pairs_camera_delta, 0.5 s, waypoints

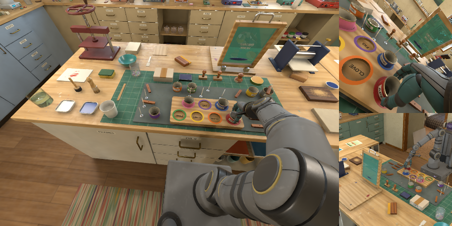R 322 12 616, 0 58 81, 23 -79 57, 56, tips 13 5 105, 17 73 105, 3 74 105. Base. Head 6 54. Camera 572, 0 -58 -81

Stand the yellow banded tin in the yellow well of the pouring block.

position x=+43 y=-73 z=-23 rotation rx=+0.2 ry=+1.2 rz=+1.5 grip=+12 thumb thumb_x=+0 thumb_y=-7 thumb_z=+0 index index_x=+0 index_y=+6 index_z=+0 middle middle_x=+0 middle_y=+6 middle_z=+0 | base forward=+0 left=+0 turn_left=+0.0
